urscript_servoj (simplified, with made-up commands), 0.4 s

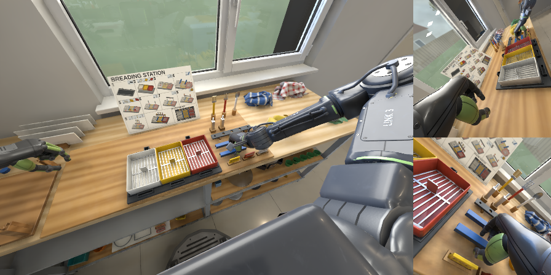R joints -61 123 22 125 23 -42 104, 421 -289 831, 0 0 -100, 100 0 0, 17, tips 15 24 124, 15 69 125, 6 43 74, -10 40 67, -22 39 60. L joints 107 78 -114 94 136 -47 -60, 482 336 979, 14 -21 -97, -56 79 -26, 9, tips 15 -30 125, 16 -64 125, 6 -43 74, -10 -40 66, -21 -39 60. Torso joints 405. Base. Camera 95 -27 1371, 62 -23 -75, -35 -94 0
right: servoj([-1.0653, 2.1483, 0.3788, 2.1803, 0.3939, -0.7331, 1.8230])
right: rq_move(210)
right: set_thumb([0.015, 0.024, 0.124])
right: set_index([0.015, 0.069, 0.125])
right: set_middle([0.006, 0.043, 0.074])
right: set_ring([-0.010, 0.040, 0.067])
right: set_little([-0.022, 0.039, 0.060])
left: servoj([1.8685, 1.3629, -1.9914, 1.6476, 2.3807, -0.8228, -1.0398])
left: rq_move(231)
left: set_thumb([0.015, -0.030, 0.125])
left: set_index([0.016, -0.064, 0.125])
left: set_middle([0.006, -0.043, 0.074])
left: set_ring([-0.010, -0.040, 0.066])
left: set_little([-0.021, -0.039, 0.060])
set_torso([0.405])
set_base([0.000, 0.000, 0.0000])

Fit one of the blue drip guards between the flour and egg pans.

right: servoj([-1.0650, 2.1482, 0.3789, 2.1808, 0.3947, -0.7335, 1.8218])
right: rq_move(231)
right: set_thumb([0.015, 0.030, 0.124])
right: set_index([0.015, 0.065, 0.125])
left: rq_move(232)
left: set_middle([0.006, -0.044, 0.074])
set_base([0.000, 0.000, -0.0001])
